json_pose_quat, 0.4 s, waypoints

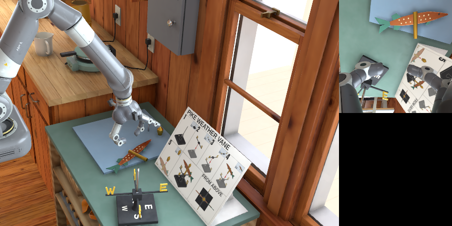R 539 -116 950, 15 -4 -99, 97 22 14, 45, tips 0 -35 158, 30 124 157, 0 33 160, -30 125 157. Base. Camera -104 -1378 1979, 46 71 -54, 86 -51 7
{"arm": {"position": [0.539, -0.116, 0.950], "rotation": [0.070, 0.622, 0.779, 0.031], "gripper": 0.045, "thumb": [0.000, -0.035, 0.158], "index": [0.030, 0.124, 0.157], "middle": [0.000, 0.033, 0.160], "ring": [-0.030, 0.125, 0.157]}, "base": [0.000, 0.000, 0.000]}

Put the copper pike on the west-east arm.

{"arm": {"position": [0.554, -0.087, 0.930], "rotation": [0.053, 0.429, 0.902, 0.017], "gripper": 0.046, "thumb": [0.000, -0.036, 0.158], "index": [0.030, 0.125, 0.157], "middle": [0.000, 0.034, 0.160], "ring": [-0.030, 0.125, 0.156]}}
